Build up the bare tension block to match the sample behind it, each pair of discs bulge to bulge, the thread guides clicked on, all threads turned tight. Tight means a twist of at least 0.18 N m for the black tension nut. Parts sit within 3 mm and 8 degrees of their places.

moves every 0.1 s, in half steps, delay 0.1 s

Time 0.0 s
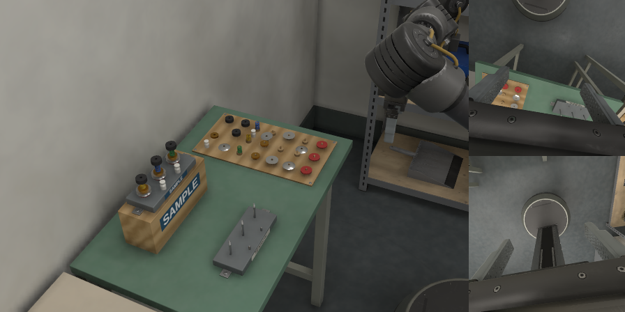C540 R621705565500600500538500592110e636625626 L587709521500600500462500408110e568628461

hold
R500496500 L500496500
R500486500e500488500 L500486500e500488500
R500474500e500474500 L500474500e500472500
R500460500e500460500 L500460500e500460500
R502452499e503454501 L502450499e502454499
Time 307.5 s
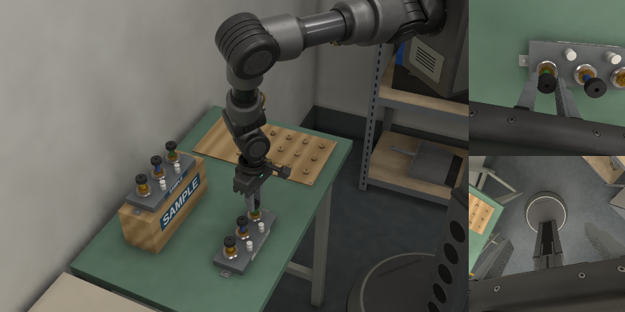C540 R643665627500600500593500537110e696585660 L502767516500600500442500419026e502637496

L502498499500596500500
L500498500501608502500
L501498502501612502500
L501498502500610500500
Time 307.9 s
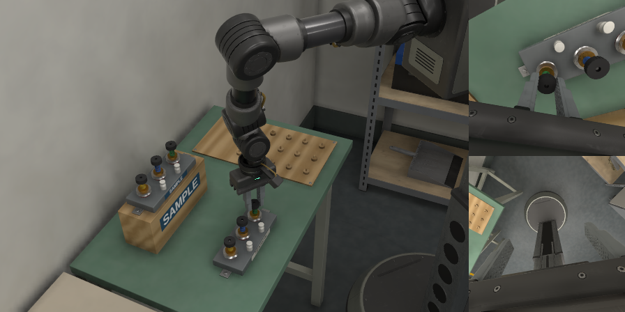C540 R642665627500600500593500537110e696585660 L502767516500600500407500462025e502637496

L503498501500610500490
L503498501500612500500
L503498501500612500500
L503498501500610500500
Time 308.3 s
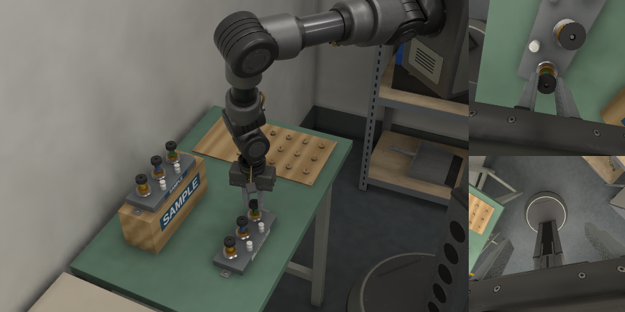C540 R642665627500600500593500537110e696585660 L502767516500600500407500537025e502637497

L504498500501610502500
L504498500501610502500e501498497
L504498500500612500500
L504498500502612499500
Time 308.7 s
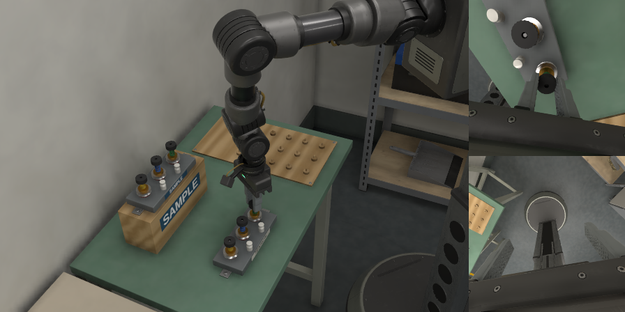C540 R642665627500600500593500537110e696585660 L502767516500600500459500591025e501637498

L506498499502612499500
L506498499500610500500
L505498498500612500500
L505498498500610500500
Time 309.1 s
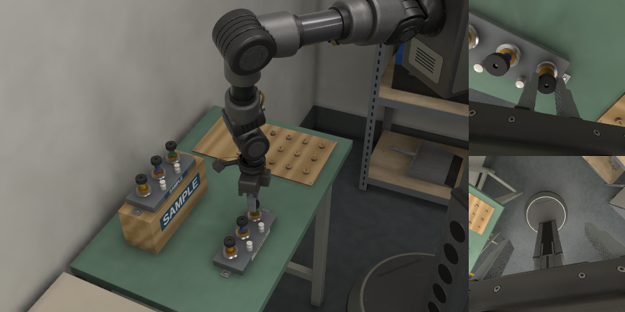C540 R642665627500600500593500537110e696585660 L502767516500600500534500594025e501636499

L505498498500610500500
L505498498500612500500
L505498496500612500500e501496497
L505498496500612500500
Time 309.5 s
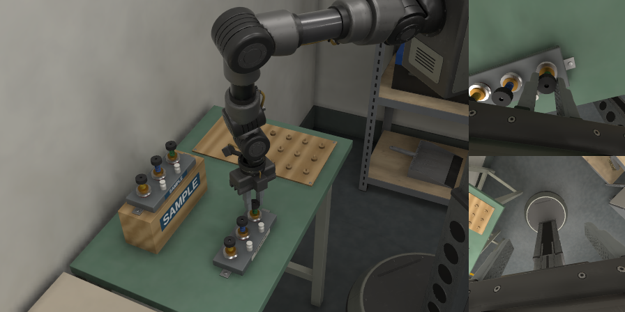C540 R642665627500600500593500537110e696585660 L502767517500600500590500545025e500636500

L503498497500590500500
L503498497499548498500
hold
hold
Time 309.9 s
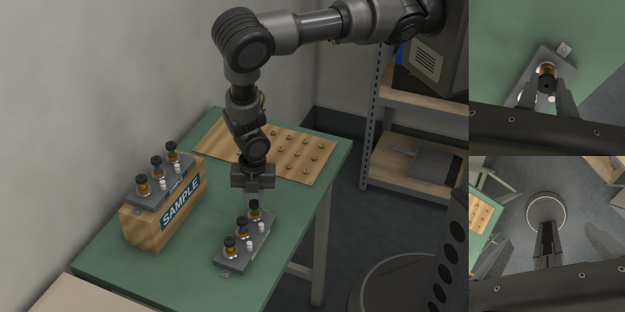C540 R642665627500600500593500537110e696585660 L502767516500600501599500490025e500636500

L503498497500504500510
hold
hold
hold
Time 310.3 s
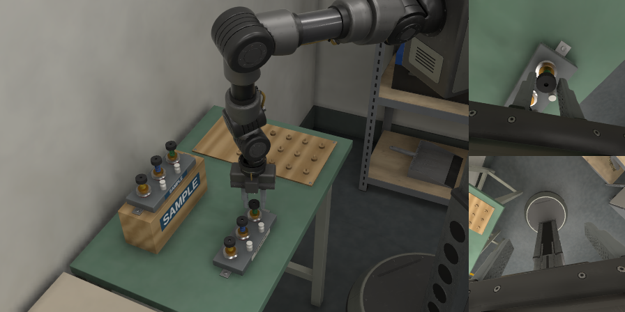C540 R642665627500600500593500537110e696585660 L503767516500600501599500487035e500636500

L500498500500500500527
L500484500
L500466500
L500438500
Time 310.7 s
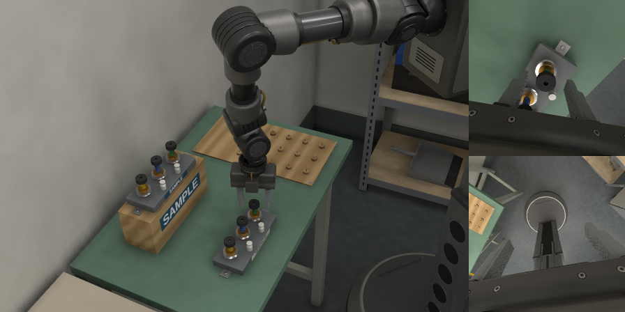C540 R643665627500600500593500537110e696585660 L503766516500600501599500486056e501635500

L500416500
L500402500
L502408499e541420479
L500426500e535438484
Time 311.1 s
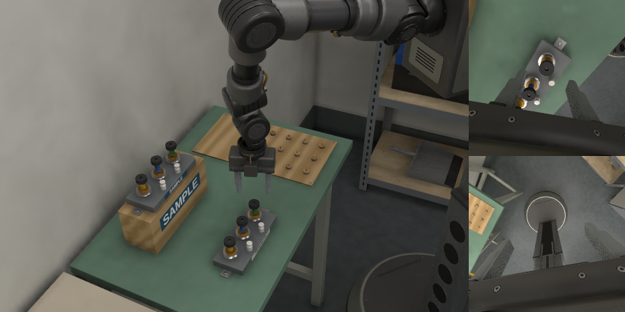C540 R642665627500600500593500537110e696585660 L502753516500600501599500486062e506621497

L500448500e526456490
L500474500e512478497
L500492500e505494498
hold
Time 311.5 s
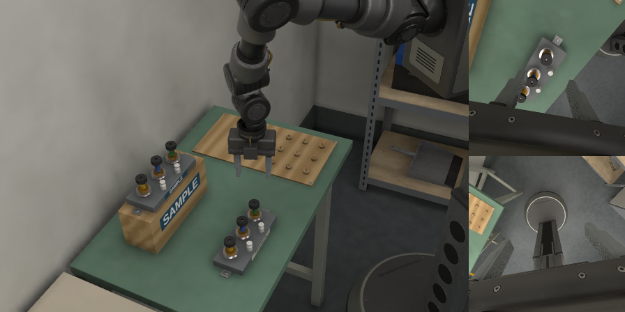C540 R643665627500600500593500537110e696585660 L503739516500600501599500486062e511611494

hold
hold
hold
hold
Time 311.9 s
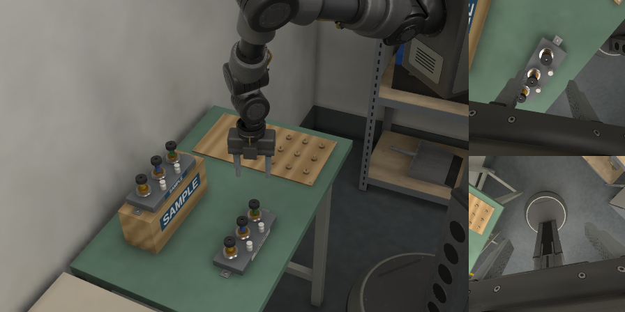C540 R642665627500600500593500537110e696585660 L503739516500600501599500486062e511611494

L501500502
hold
hold
hold
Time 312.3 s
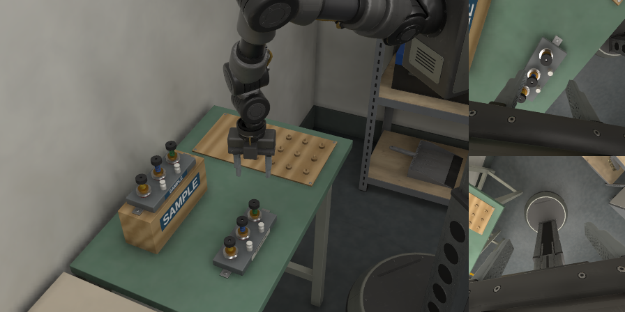C540 R642665627500600500593500537110e696585660 L503739516500600501599500486062e511611494

hold
hold
hold
hold
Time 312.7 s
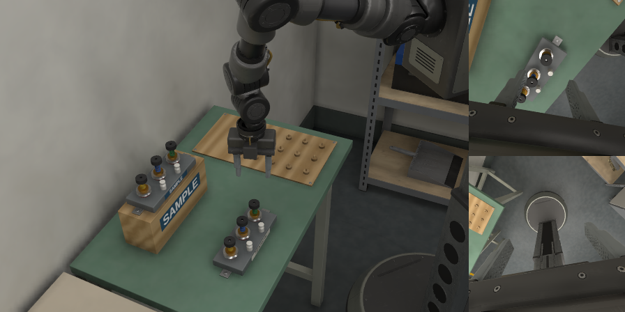C540 R642665627500600500593500537110e696585660 L503739516500600501599500486062e511611494

done
